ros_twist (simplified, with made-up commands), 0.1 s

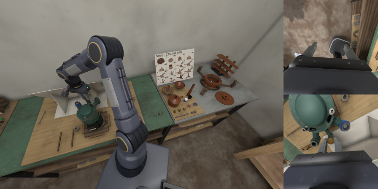R 454 -392 227, 0 0 -100, 99 10 0, 23. L 436 400 324, 0 -1 -100, 26 -96 1, 92. Base. Head -76 52. Camera -9 -74 792, 14 -60 -78, -97 -24 0

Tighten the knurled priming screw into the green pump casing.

right_twist: {linear: {x: -0.004, y: 0.000, z: -0.004}, angular: {x: 0.00, y: 0.00, z: -1.52}}
right_gripper: {position: 0.000}
left_twist: {linear: {x: 0.000, y: 0.000, z: 0.000}, angular: {x: 0.00, y: 0.00, z: 0.00}}
left_gripper: {position: 0.092}
cmd_vel: {linear: {x: 0.000, y: 0.000}, angular: {z: 0.00}}
head: {pan: 0.00, tilt: 0.00}
